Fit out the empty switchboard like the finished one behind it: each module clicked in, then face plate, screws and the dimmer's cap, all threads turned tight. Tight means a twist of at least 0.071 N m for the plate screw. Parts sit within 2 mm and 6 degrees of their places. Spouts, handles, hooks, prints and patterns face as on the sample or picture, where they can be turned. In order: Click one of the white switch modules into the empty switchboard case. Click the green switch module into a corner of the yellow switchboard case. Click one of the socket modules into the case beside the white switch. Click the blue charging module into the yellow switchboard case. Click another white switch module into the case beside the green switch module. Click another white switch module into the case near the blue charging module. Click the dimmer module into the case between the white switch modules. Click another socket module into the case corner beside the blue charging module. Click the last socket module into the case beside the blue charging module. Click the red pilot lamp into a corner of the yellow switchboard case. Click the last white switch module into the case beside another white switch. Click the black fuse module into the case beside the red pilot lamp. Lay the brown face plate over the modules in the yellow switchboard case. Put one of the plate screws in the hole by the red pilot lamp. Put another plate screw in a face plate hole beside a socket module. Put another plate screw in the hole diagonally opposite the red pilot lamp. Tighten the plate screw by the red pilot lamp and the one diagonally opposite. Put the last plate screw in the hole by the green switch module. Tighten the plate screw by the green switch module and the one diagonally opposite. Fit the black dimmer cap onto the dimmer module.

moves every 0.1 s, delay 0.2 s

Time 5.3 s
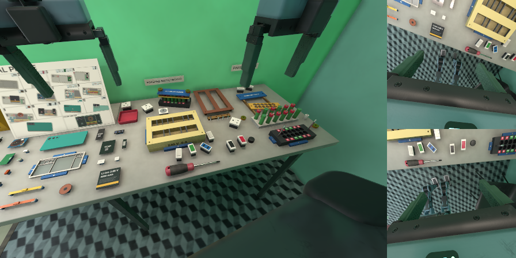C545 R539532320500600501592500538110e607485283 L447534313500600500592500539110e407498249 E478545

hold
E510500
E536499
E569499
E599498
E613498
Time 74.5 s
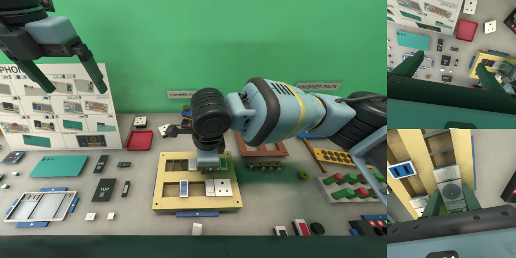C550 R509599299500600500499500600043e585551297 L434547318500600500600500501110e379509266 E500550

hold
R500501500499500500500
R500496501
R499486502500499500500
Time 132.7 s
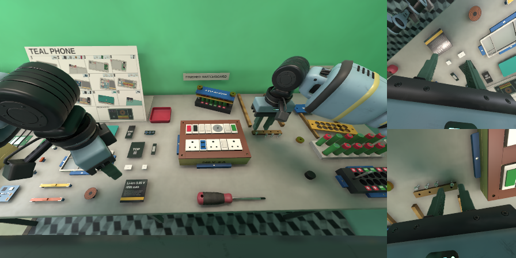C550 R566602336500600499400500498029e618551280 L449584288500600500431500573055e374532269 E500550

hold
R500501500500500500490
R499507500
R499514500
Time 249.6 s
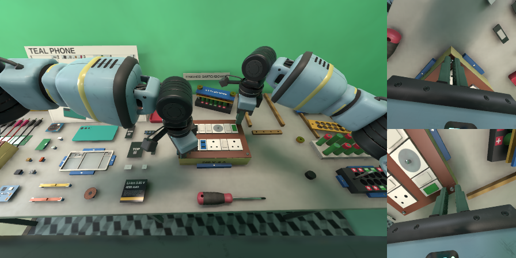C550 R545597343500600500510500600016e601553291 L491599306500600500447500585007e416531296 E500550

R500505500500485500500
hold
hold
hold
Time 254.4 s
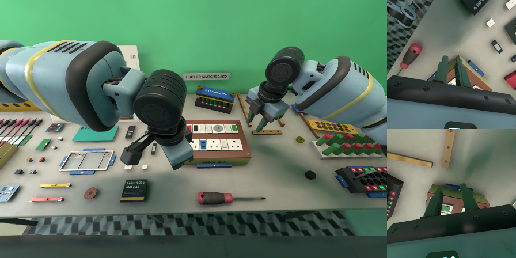C550 R561594328500600501544501410037e618556279 L488588290500600500447500585016e411522293 E500550

R546506456499498500500 L496494482
R546507456499497500500 L498496489
R544506458
R541506460499498500500
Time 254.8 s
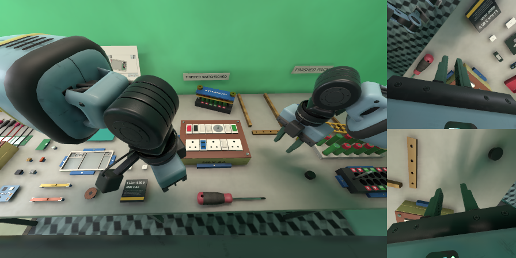C550 R581597309500600501548501412037e636554257 L486585281500600500447500585016e410520292 E500550

R533509468499498500500
R524512477
R513513488500499500500
R505511496
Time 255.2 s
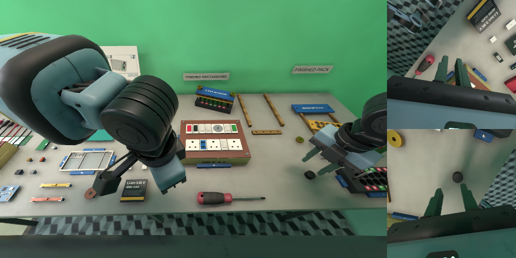C550 R596601295500600501550500413037e645548236 L486584281500600500447500585016e410520292 E500550

R501506499
R500502500
hold
hold
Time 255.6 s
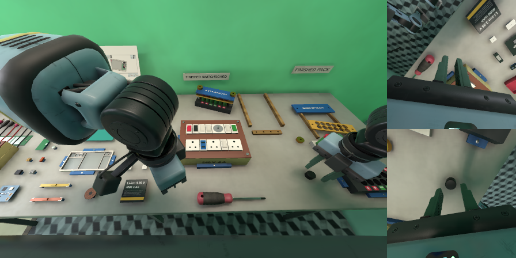C550 R597604294500600501550501414037e646547234 L486584281500600500447500585016e410520292 E500550

hold
hold
hold
R500500501
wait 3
R501509501
R502517502
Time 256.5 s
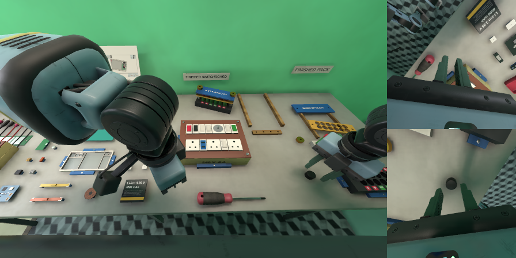C550 R597604294500600501550501414037e646548234 L486584281500600500447500585016e410520292 E500550

R501518502
R500513500
R500507500
hold
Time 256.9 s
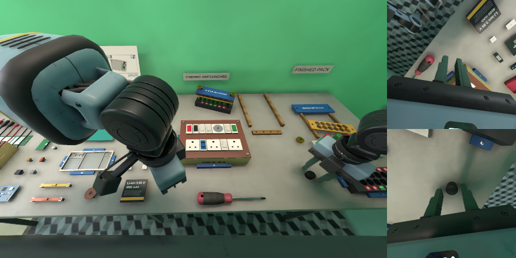C550 R597610294500600501551500414037e645549235 L486584281500600500447500585016e410520292 E500550

hold
hold
R500500500500500501463
hold
hold
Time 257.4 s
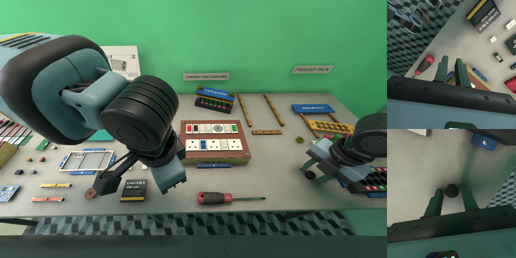C550 R597611295500600501551501414037e645549235 L486584281500600500447500585016e410520292 E500550

hold
hold
hold
R500494500
R500484500
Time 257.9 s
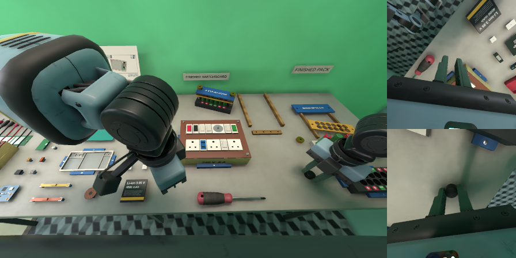C550 R597611295499600501550501414024e645549235 L486584281500600500447500585016e410520292 E500550

R496475503500501499500
R487469507
R473472515500502500500
R458481523499503500500
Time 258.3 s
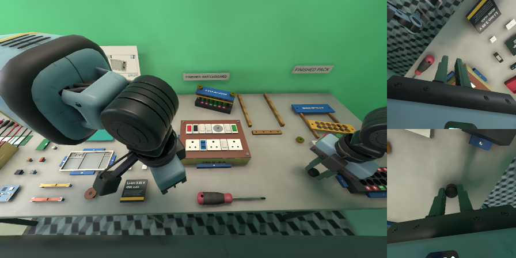C550 R596603295500600501550501413024e645549237 L486584281500600500447500585016e410520292 E500550

R448489529499504500500e472518562
R444492532500504499500e465514563
R443493531501504499500e461510558
R443493530501503500500e458500553
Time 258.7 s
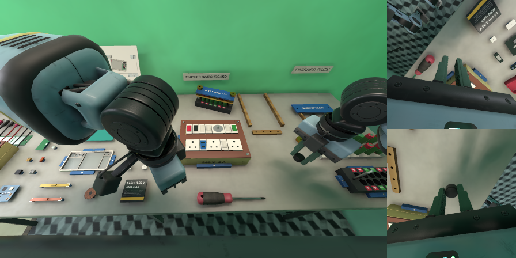C550 R577595305500600500545500411024e633555262 L486584281500600500447500585016e410520292 E500550

R443494531501503500500e456494548
R444494531501504500500e454486543
R445494530500504501500e454484537
R447494529500503501500
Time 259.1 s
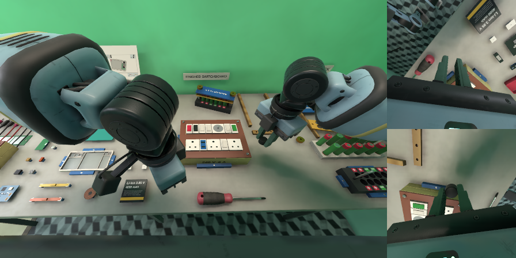C550 R552592319501600500541500409024e614553283 L486584281500600500447500585016e410520292 E500550

R453495526501503500500
R461497522
R473501515501502501500
R485505508
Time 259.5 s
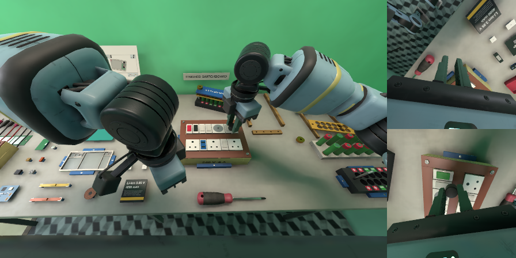C550 R531590331501600500536500407024e594550295 L486584281500600500447500585016e410520292 E500550

R494506504
hold
hold
hold
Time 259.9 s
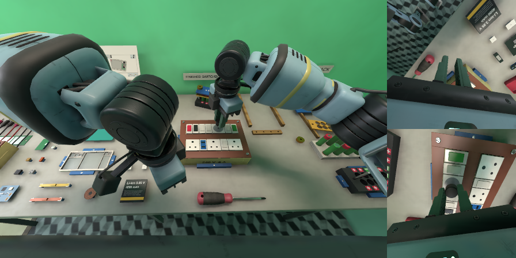C550 R525591334500600501534501406024e590551296 L486584281500600500447500585016e410520292 E500550

R500505499
R500509499
R500510500
R500508500
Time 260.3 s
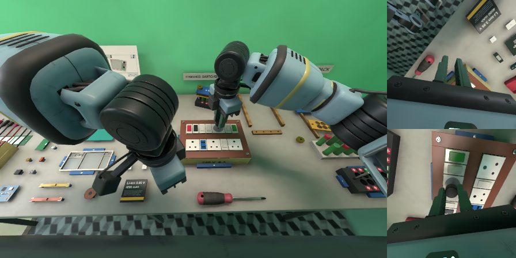C550 R525593334500600501535501406024e590552296 L486584281500600500447500585016e410520292 E500550

hold
R500505500
hold
hold
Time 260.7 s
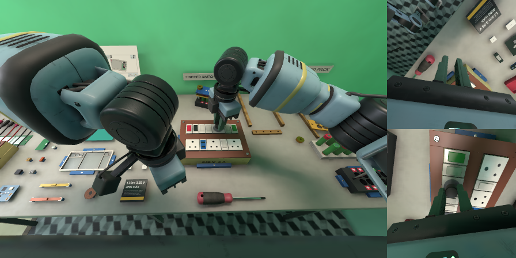C550 R525594334500600501535501406024e590552296 L486584281500600500447500585016e410520292 E500550

hold
hold
R499505500
R500510500
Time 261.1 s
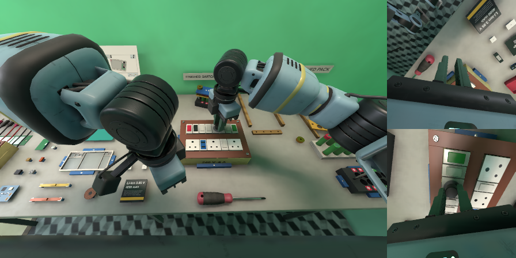C550 R525596334500600501535501406024e590553296 L486584281500600500447500585016e410520292 E500550

R500513501
R500518501
R500521501
R500522501 L500501502500500500500
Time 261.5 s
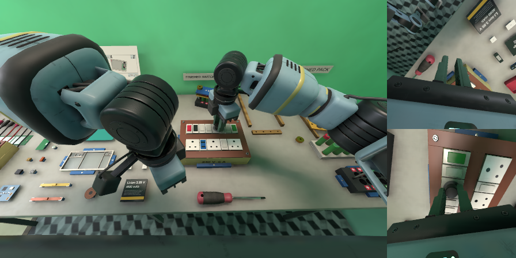C550 R525597335499600502535502406024e590554296 L486584281500600500447500585016e410520293 E500550

R500522501
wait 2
R500515501
R500508501e500499500
R500503501
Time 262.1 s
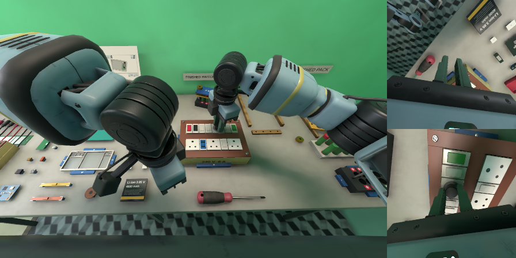C550 R525597335500600501534501406024e590554296 L486584281500600500447500585016e410520293 E500550

R500500501
R500499501
hold
hold
R499499501500500500513
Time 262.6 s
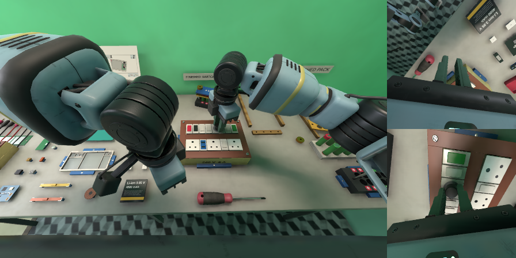C550 R525597334500600501534501406024e590553296 L486584281500600500447500585016e410520292 E500550

hold
hold
hold
R501494500
R501484500
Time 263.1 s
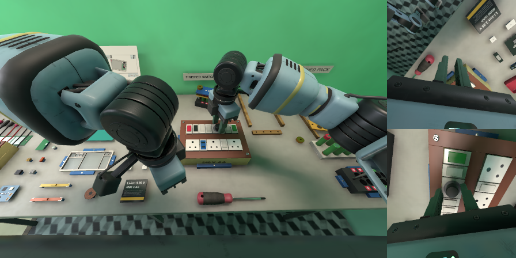C550 R525597334500600501534501406037e590553296 L486584281500600500447500585016e410520292 E500550

R507474498
R518469495e515478497
R527471493e524474493
R530476493e524480491
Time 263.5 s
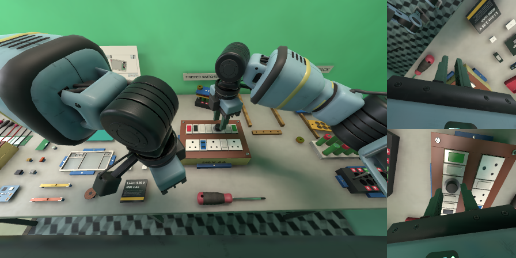C550 R527589333499600501535501406037e593547295 L486584281500600500447500585016e410520292 E500550

R526483494e520488491
R517489496e514490493
R509494498499500499500e507493496
Re501496499
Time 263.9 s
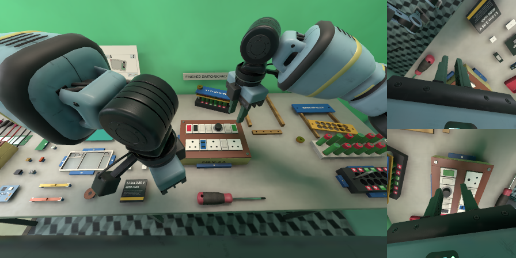C550 R538579331499600501535501406037e603540291 L486584281500600500447500585016e410520292 E500550

R501500500
hold
hold
hold
